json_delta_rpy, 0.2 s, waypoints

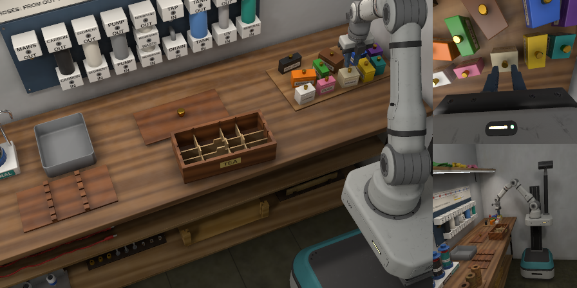R -105 -534 107, 0 0 -100, -100 10 0, 23. Base. Camera 822 656 1463, -20 -59 -78, -93 36 -3

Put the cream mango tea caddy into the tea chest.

{"arm": {"position": {"x": -0.1, "y": 0.0, "z": -12.2}}, "base": {"forward": 0.1, "left": 0.0, "turn_left": 0.0}}
